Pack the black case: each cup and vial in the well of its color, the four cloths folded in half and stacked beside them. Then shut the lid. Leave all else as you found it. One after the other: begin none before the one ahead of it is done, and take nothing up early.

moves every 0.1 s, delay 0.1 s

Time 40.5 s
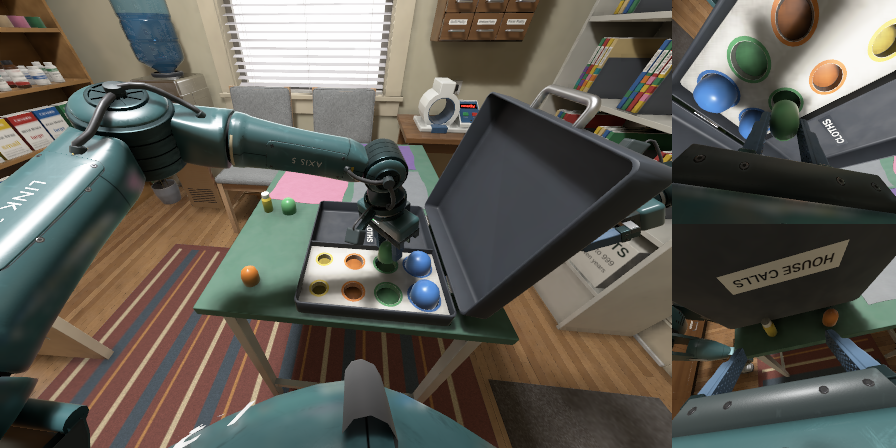C541 R596574332424564508510500599110e629547253 L527593335521597514444500583037e443523315 E506540

hold
hold
L499500500
L499501500
L500503500
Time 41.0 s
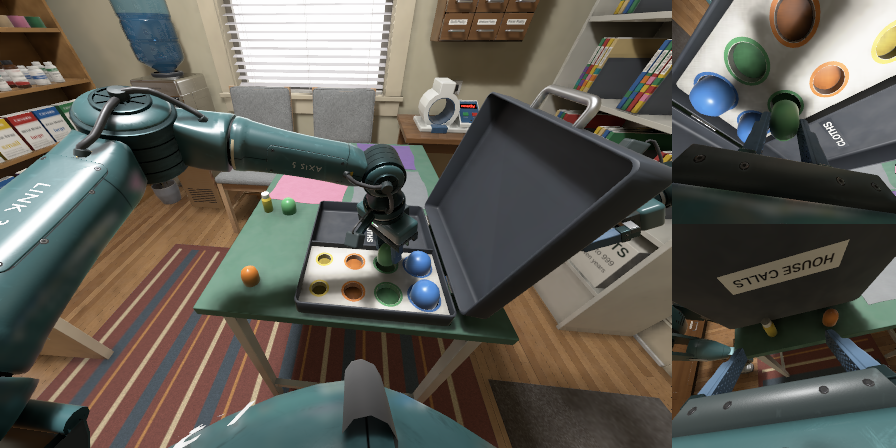C541 R596574332424564508510500599110e629547253 L527593335522597514444500583037e443523316 E506540

L500505500
L500506500
L500506500
L500505500
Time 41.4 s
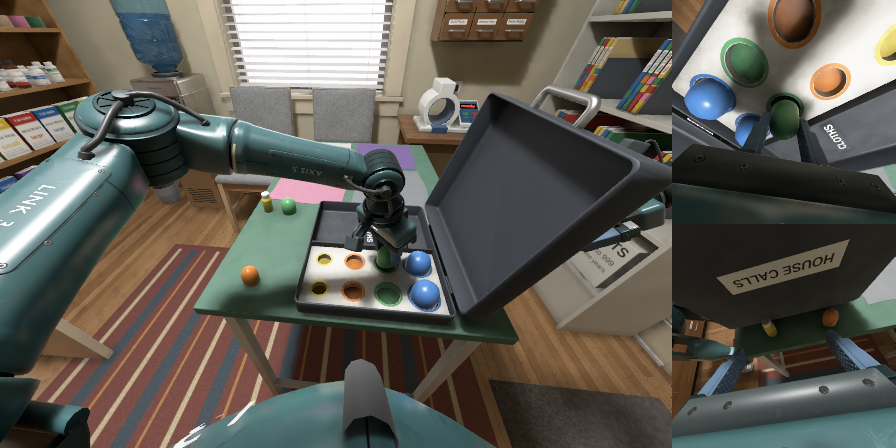C541 R596574332424564508510500599110e629547253 L527596335521597514444500583037e443525316 E506540

L500505500
L500505500e502499500
L500506500
L500505500
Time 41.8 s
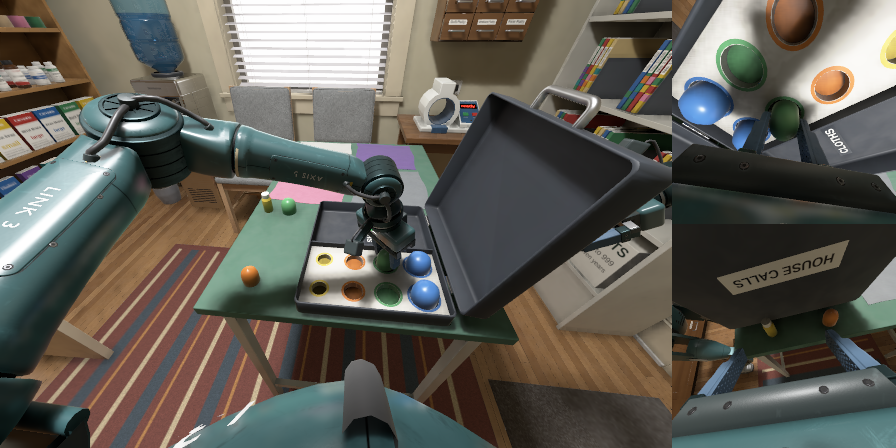C541 R596574332424564508510500599110e629548253 L527598335521597514444500583037e443525316 E506540

L500505499
L500503500
L500503500
hold
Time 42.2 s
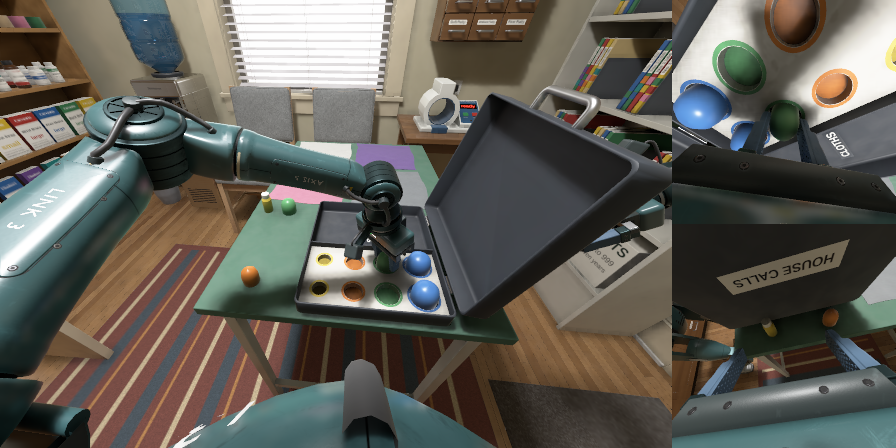C541 R596574332424564508510500599110e629548253 L526600335521597514444500583037e444526316 E506540

hold
hold
L500500500500500500510
hold
hold
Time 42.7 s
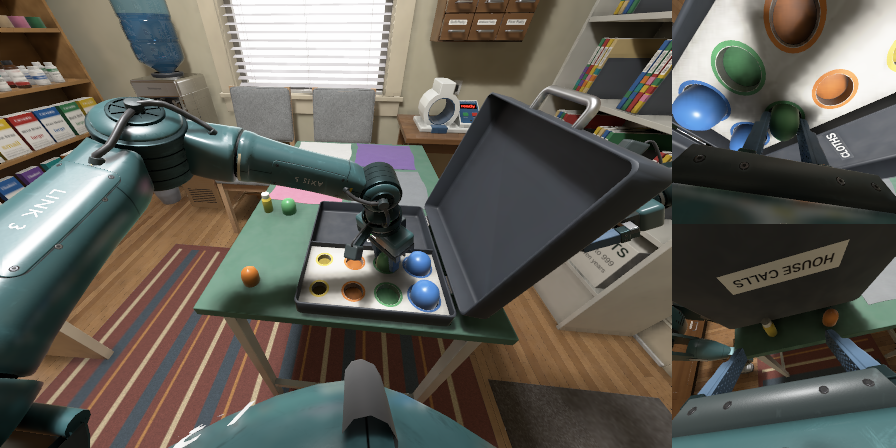C541 R596574332424564508510500599110e629548253 L526600335521597514444500583044e444526316 E506540

hold
L500494499
L498485499
L496474499
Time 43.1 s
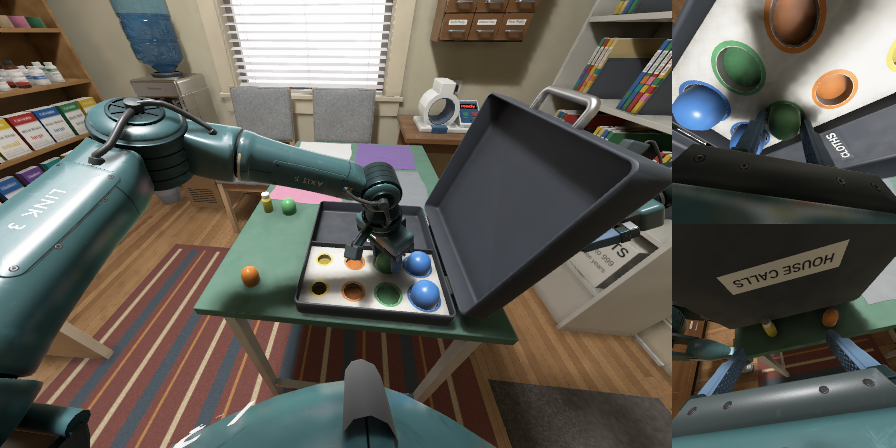C541 R596574332424564508510500599110e629548253 L526598335521597514444500583047e443525316 E506540

L493466499
L488468505500497500497
L478480514500493500496
L469492522500490500500
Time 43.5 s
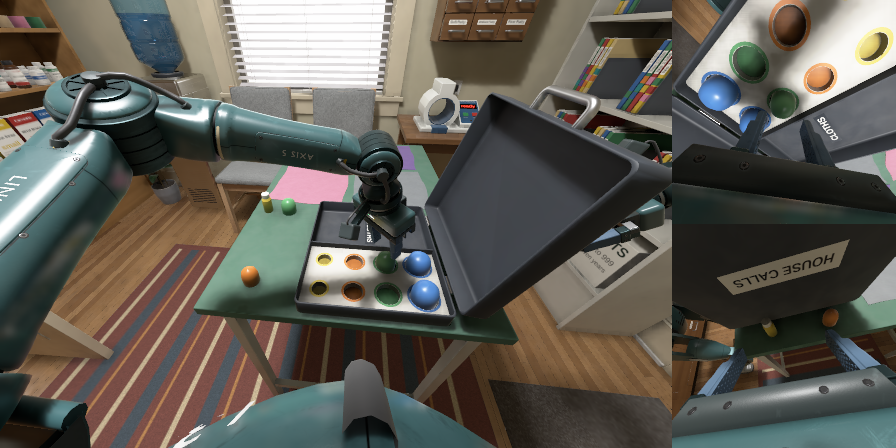C541 R596574332424564508510500599110e629548253 L522586336521597515441500581047e437519314 E506540

L465498526500488500500
L464500527500488501500e477498496
L463500527500488501500e478498495
L463500527500488500500e478500495
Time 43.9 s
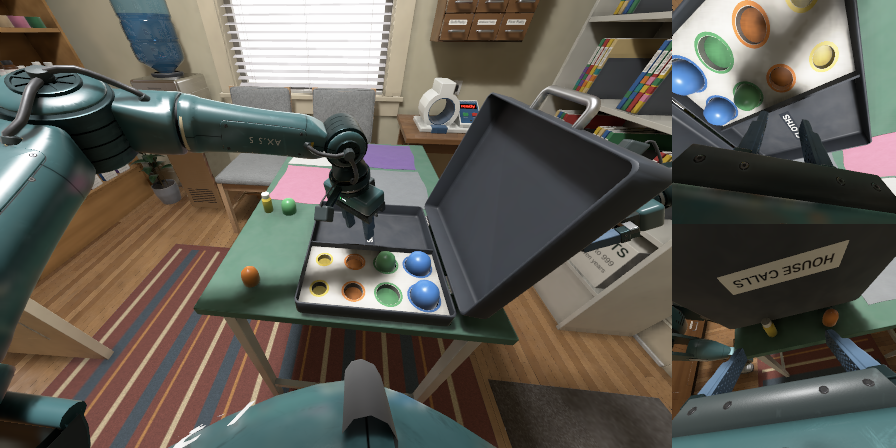C541 R596574332424564508510500599110e629548253 L507584347518597518428500570043e426519313 E506540

L463500527500488500500
L464500527500488500500
L464501527500487501500
L463501527500487501500
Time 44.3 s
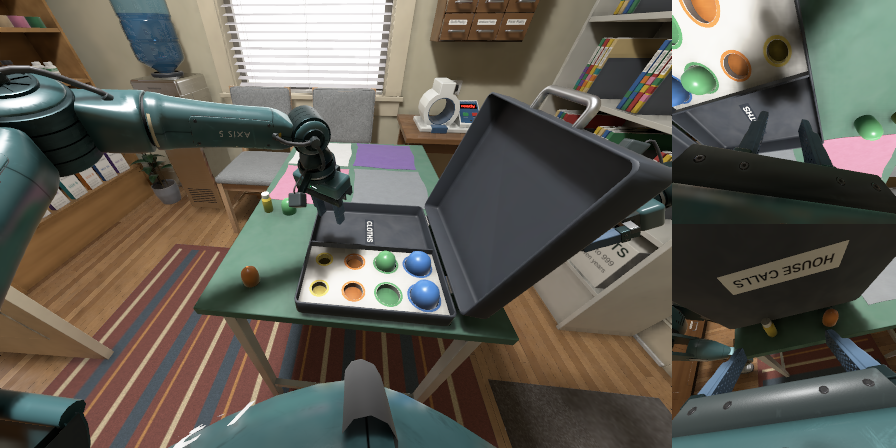C541 R596574332424564508510500599110e629547253 L491584359515597521417501556043e418520311 E506540

L463500527500488500500
L463500527500488500500
L464500527500488500500
L463500527501488500500e492501497
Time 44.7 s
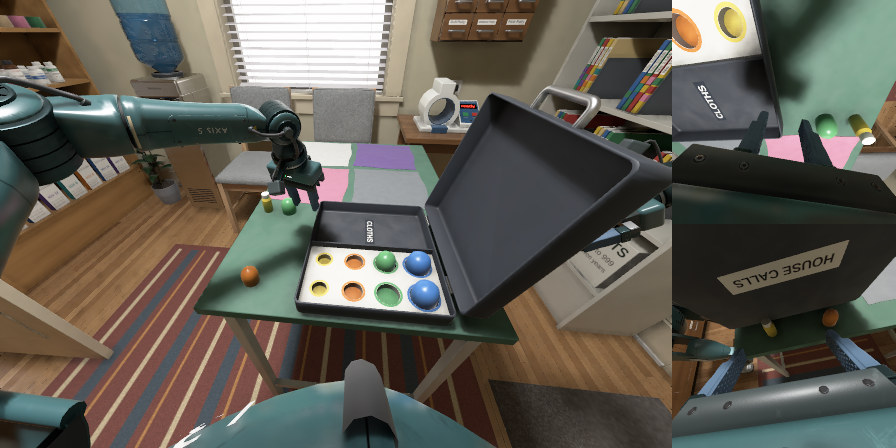C541 R596574332424564508510500599110e629547253 L476584370510597523408500539043e413522309 E506540

L463500527501488500500
L464499527500487500500
L464501527500487501500
L466501525500489501500
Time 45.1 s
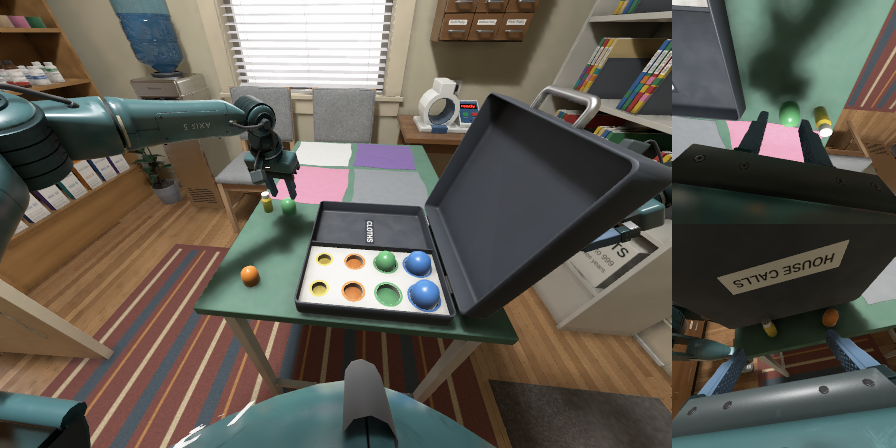C541 R596574332424564508510500599110e629547253 L460584382506597525402501522043e411524309 E506540

L469501522500490500500
L477502517500492500500
L485505511501495500500
L492505506501497501500
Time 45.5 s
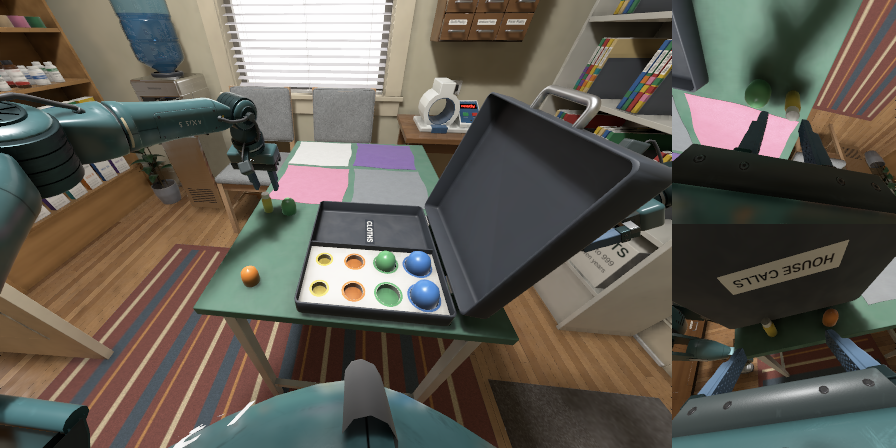C541 R596574332424564508510500599110e629547253 L448585390502597525400500508043e412526310 E506540

hold
L500500500500500500500
hold
L500500500
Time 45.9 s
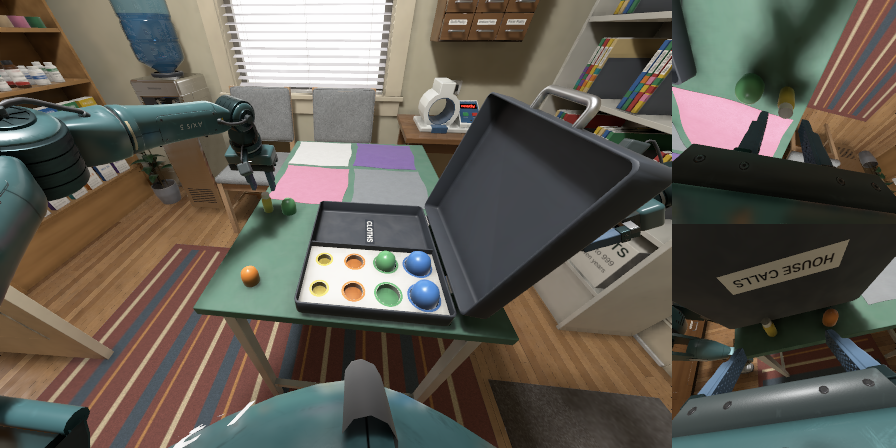C541 R596574332424564508510500599110e629547253 L446586391502597526400500507043e412527310 E506540

L500503500
L500508500
L500515501
L500520501
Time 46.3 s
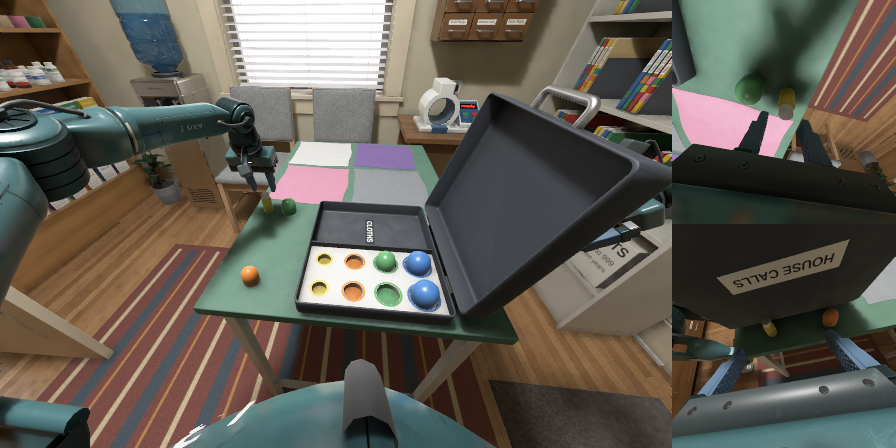C541 R596574332424564508510500599110e629547253 L446588391502597526400500507043e412528311 E506540

L500523501
L500523501
L500521501
L500515501
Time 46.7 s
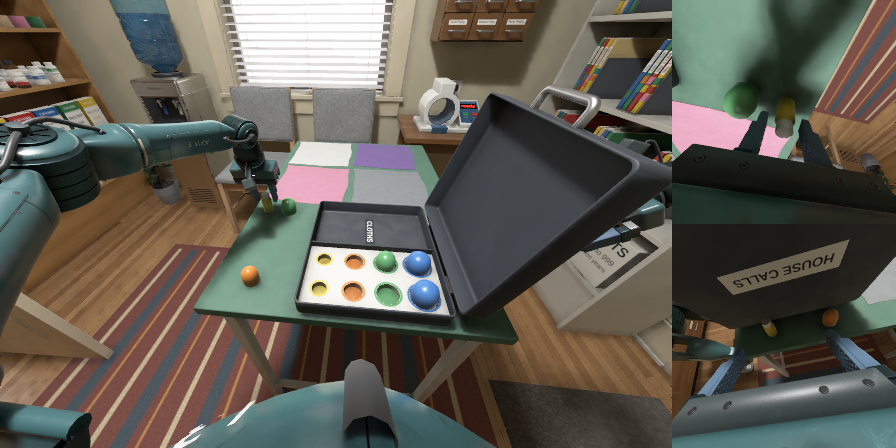C541 R596574332424564508510500599110e629547253 L446598392502597526400500507043e413533312 E506540

L500508501
hold
hold
L500500499500500500497
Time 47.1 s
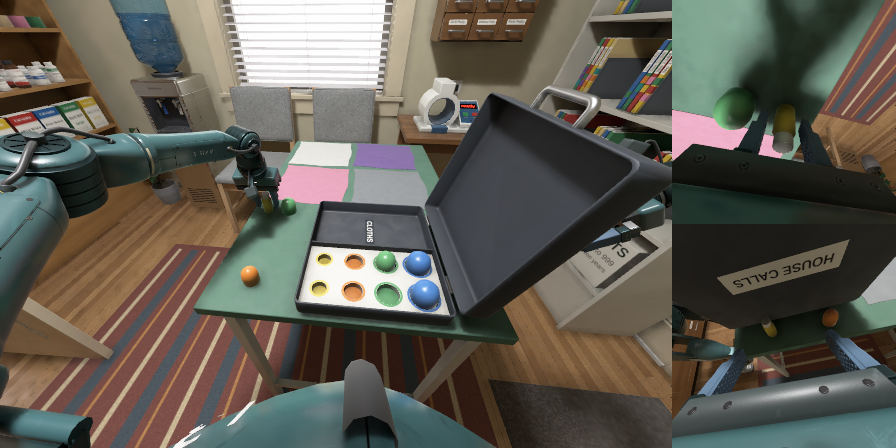C541 R596574332424564508510500599110e629547253 L446601392502597526400500507043e413534312 E506540

hold
L500500500500500500497
hold
L500500500500500500497
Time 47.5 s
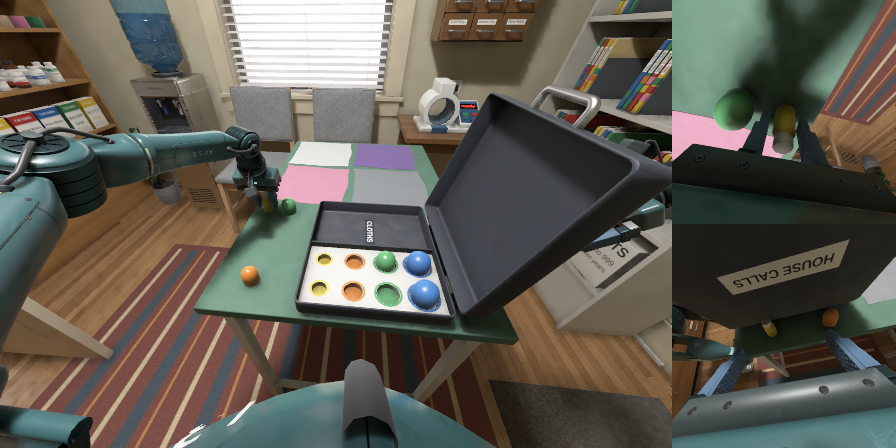C541 R596574332424564508510500599110e629547253 L446601392502597526400500507037e413534312 E506540

hold
L500500500500500500497
hold
L500500500500500500497
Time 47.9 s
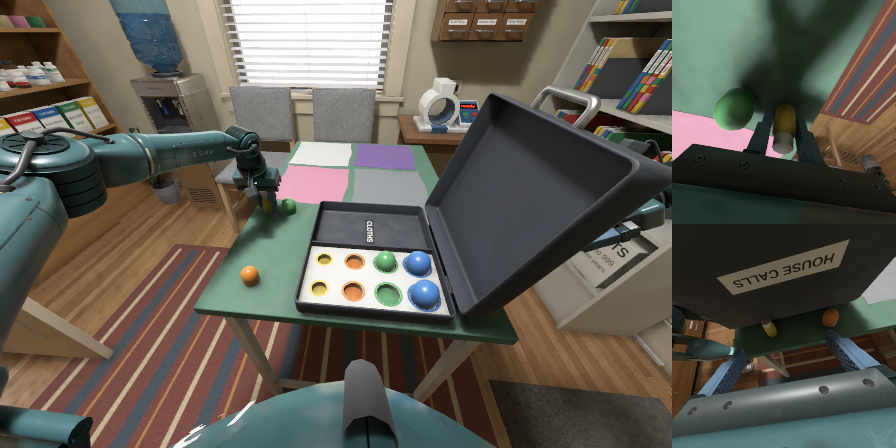C541 R596574332424564508510500599110e629547253 L446601392502597526400500507031e413534312 E506540

hold
L500500500500500500497
hold
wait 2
L500490500
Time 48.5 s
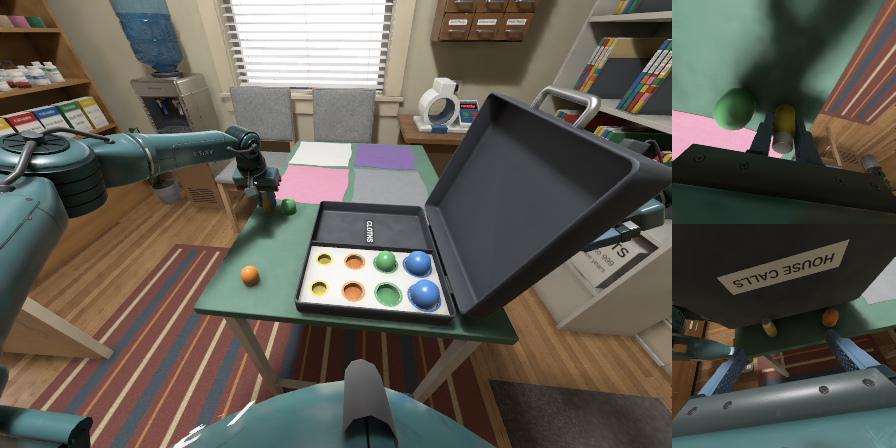C541 R596574332424564508510500599110e629547253 L446601392502597526400500507027e413534312 E506540

L500478500
L501466500e500482497
L502462497500501500500e500478497
L510470489500504500500e495481494
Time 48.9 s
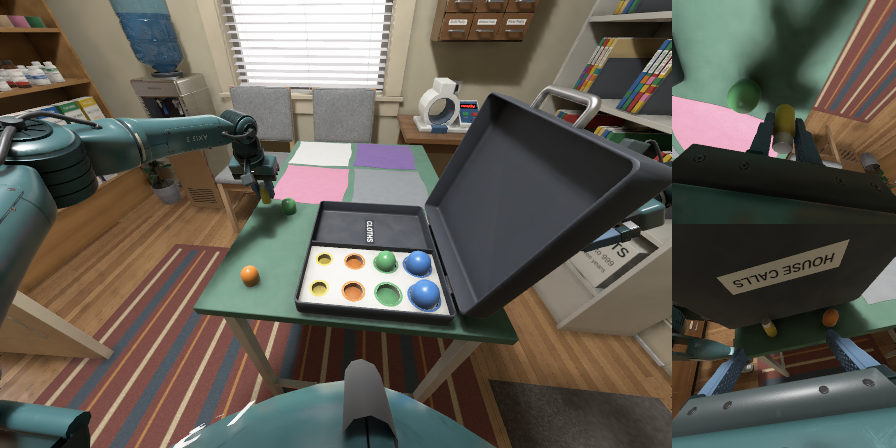C541 R596574332424564508510500599110e629547253 L447589392502597526400500507027e413527311 E506540

L517483479500507500500e490487493
L524494471500510500500
L528498467500512500500
L529500466499512500500
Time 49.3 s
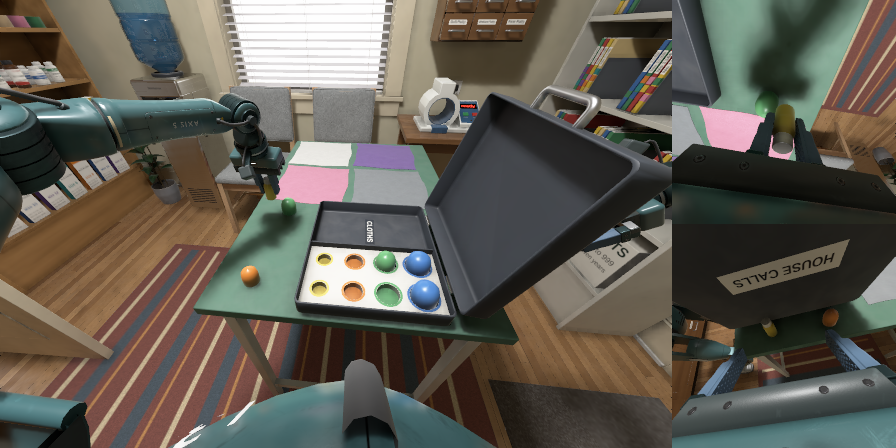C541 R596574332424564508510500599110e629547253 L456584380505597526402500521027e408523307 E506540

L530500466499512500500
L530501465500512500500
L530501465500512500500
L529500466499512500500
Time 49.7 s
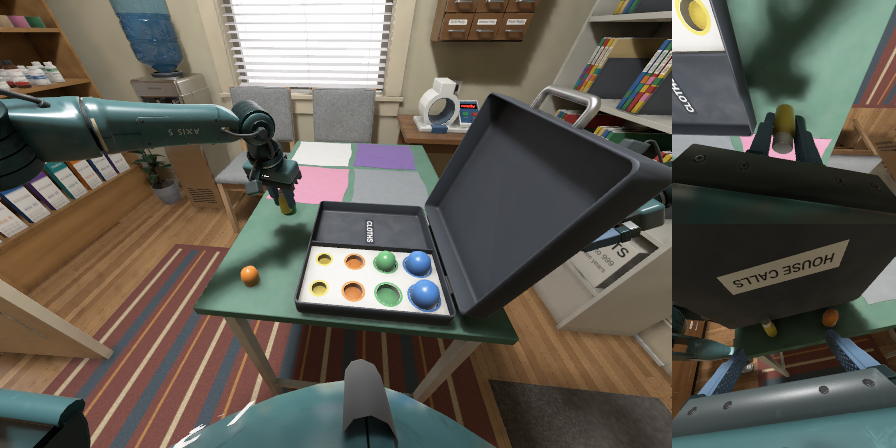C541 R596574332424564508510500599110e629547253 L469585365509597524407499538027e406521306 E506540

L529501466499512499500
L529501465500512499500e505495501
L530501465500512500500e509492502
L530501465500512500500
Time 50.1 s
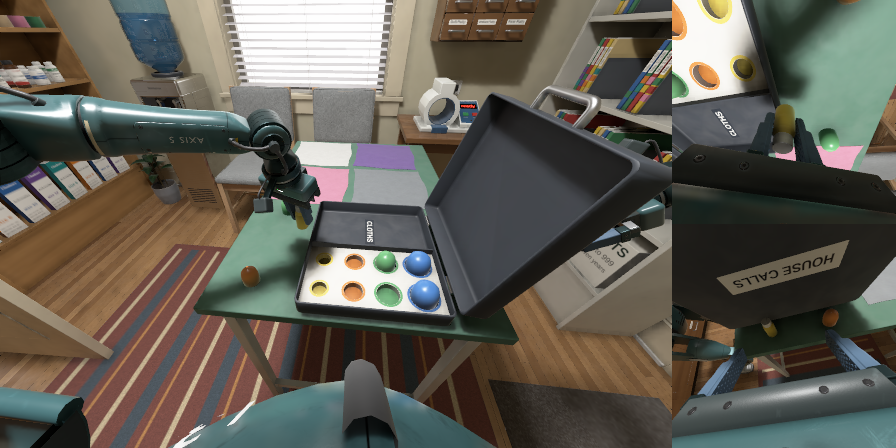C541 R596574332424564508510500599110e629547253 L482585351514597522416500554027e408518306 E506540

L528502467499512500500
L521507475499509500500
L514514483500506500500
L507518491
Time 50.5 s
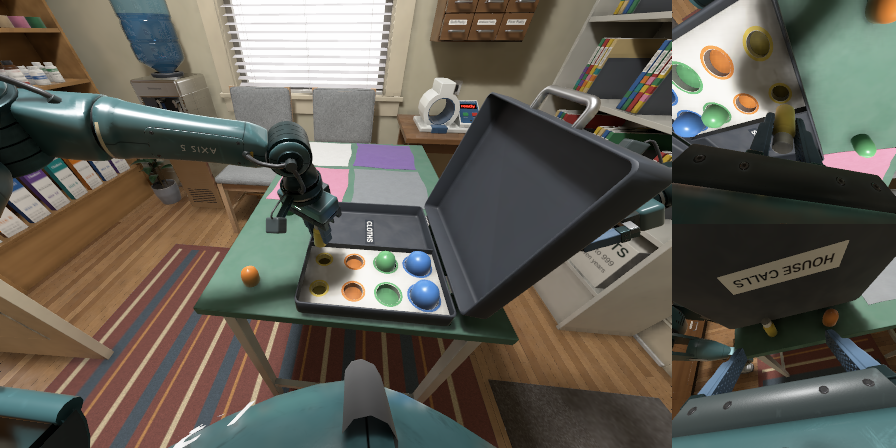C541 R596574332424564508510500599110e629548253 L491588339516597520424500565027e412518308 E506540

L502517498
L500510500499500499500
hold
L500500500500500500500
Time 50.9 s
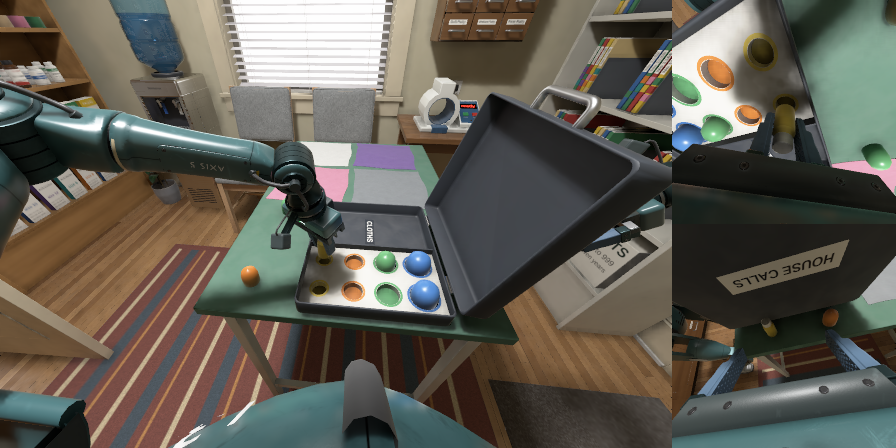C541 R596574332424564508510500599110e629547253 L492593339517597519424501565027e412521309 E506540

L500500500
hold
L500501500
L500502500
L500504500
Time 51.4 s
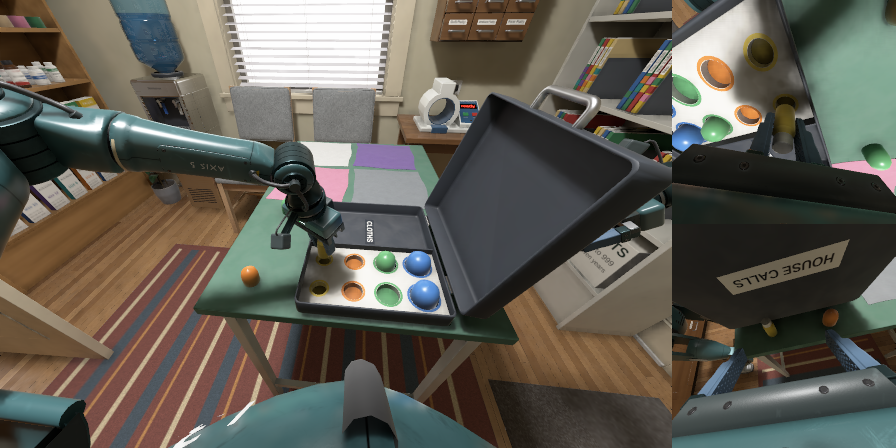C541 R596574332424564508510500599110e629547253 L492593339517597519424500565027e413521309 E506540

L500505500
L500505500
L501505500
L501505500
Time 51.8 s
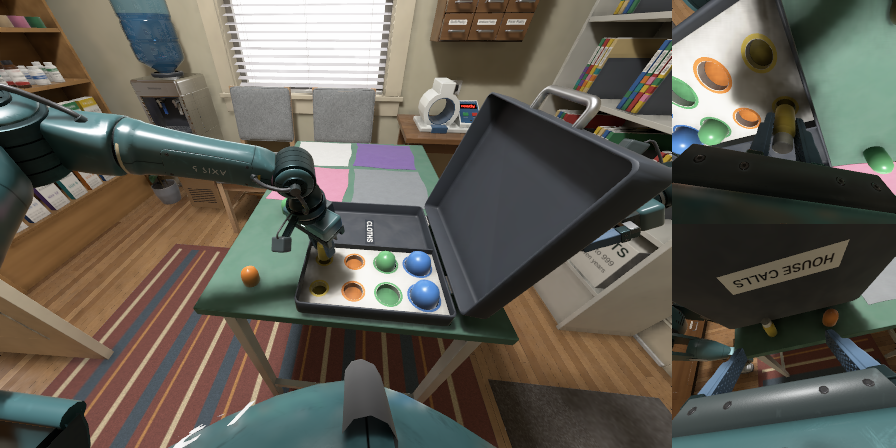C541 R596574332424564508510500599110e629547253 L492595339517597519424500565027e413522310 E506540

L500505500
L500505500
L500505500
L500505500
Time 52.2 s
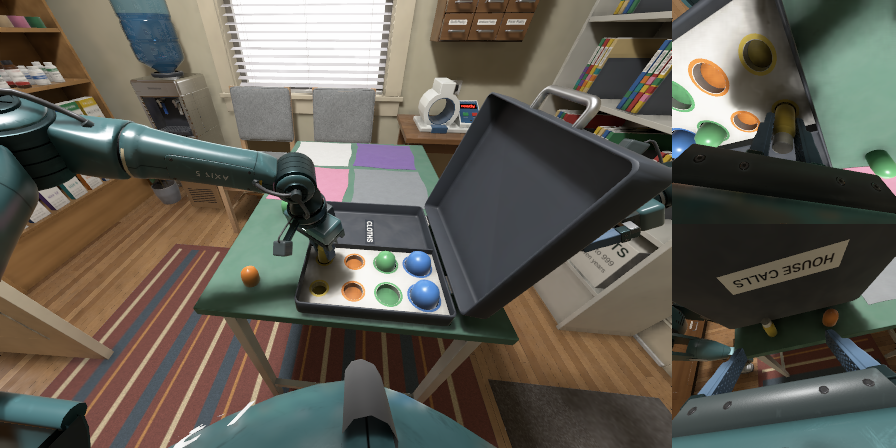C541 R596574332424564508510500599110e629547253 L492597339517597519424500565027e413523310 E506540

L500505500
L500505500
L500504500
L500503500
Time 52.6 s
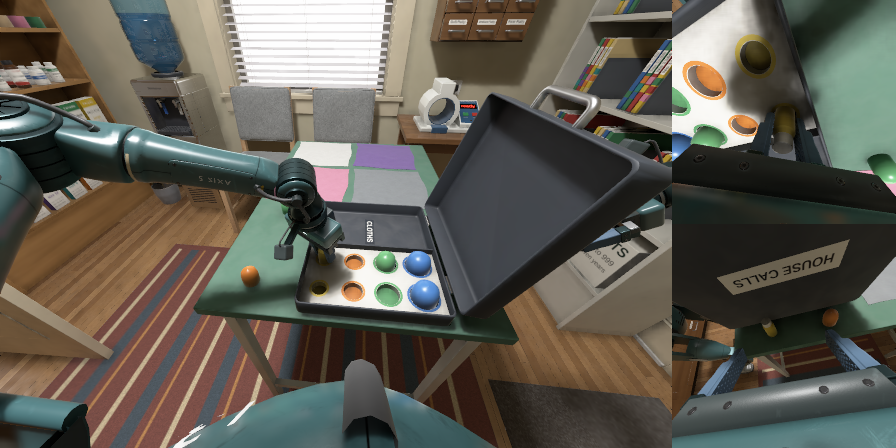C541 R596574332424564508510500599110e629548253 L492600339517597519424500565027e414524310 E506540

L500502500
hold
hold
L500501500500500500509
hold
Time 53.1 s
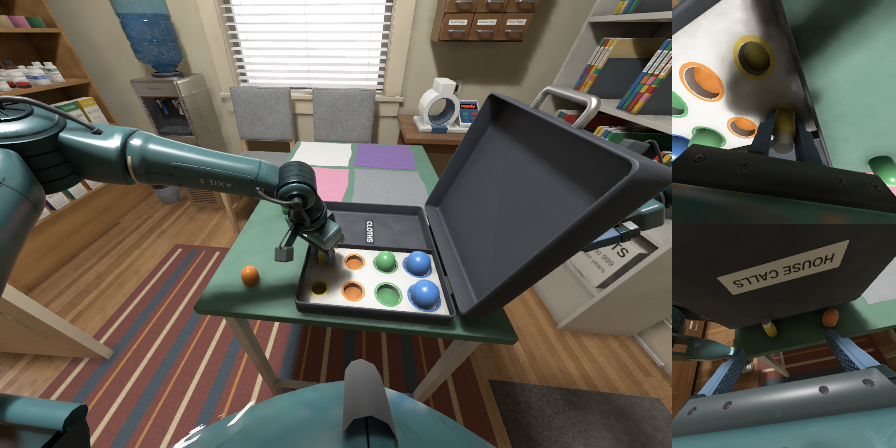C541 R596574332424564508510500599110e629547253 L492600339517597519424500565027e414524310 E506540

hold
hold
L499494499
L499483498e497489496
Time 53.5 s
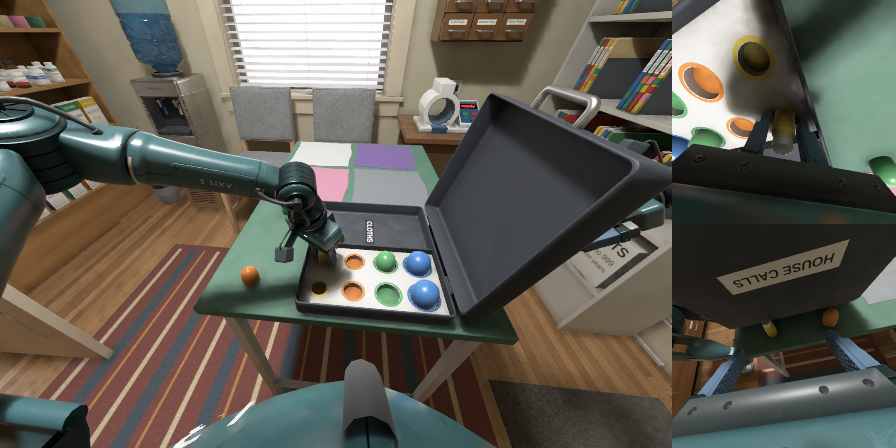C541 R596574332424564508510500599110e629547253 L492600339517597519424500565036e413524310 E506540

L497472499500500500526e494483493
L495465500500499500500
L491469510500497500500
L485482524500494500500
